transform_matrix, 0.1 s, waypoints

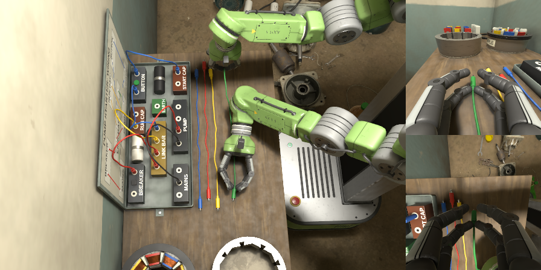R 455 -197 80, 0 -14 -99, -100 0 0, 13, tips 18 -14 147, 18 14 147, -18 10 146, -18 -8 146. L 436 184 26, 15 95 -27, 99 -16 -1, 12, tips 18 14 147, 18 -14 147, -18 -9 146, -18 9 146. Base. Camera 513 462 1274, 1 -33 -94, -100 2 -2
right matrix: 0.001 -1.000 0.004 0.455 -0.991 -0.002 -0.136 -0.197 0.136 -0.003 -0.991 0.080; gripper: 0.013; thumb: 0.018 -0.014 0.147; index: 0.018 0.014 0.147; middle: -0.018 0.010 0.146; ring: -0.018 -0.008 0.146
left matrix: 0.053 0.987 0.151 0.436 0.270 -0.160 0.949 0.184 0.961 -0.009 -0.275 0.026; gripper: 0.012; thumb: 0.018 0.014 0.147; index: 0.018 -0.014 0.147; middle: -0.018 -0.009 0.146; ring: -0.018 0.009 0.146
base: 0.000 0.000 0.000

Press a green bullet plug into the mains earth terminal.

right matrix: 0.001 -1.000 0.001 0.455 -0.989 -0.001 -0.149 -0.196 0.149 -0.001 -0.989 0.081; middle: -0.022 -0.001 0.141; ring: -0.021 0.000 0.143
left matrix: 0.055 0.987 0.148 0.435 0.275 -0.157 0.949 0.185 0.960 -0.012 -0.280 0.033; gripper: 0.013; middle: -0.021 -0.001 0.143; ring: -0.022 0.003 0.144
base: -0.001 0.000 0.000
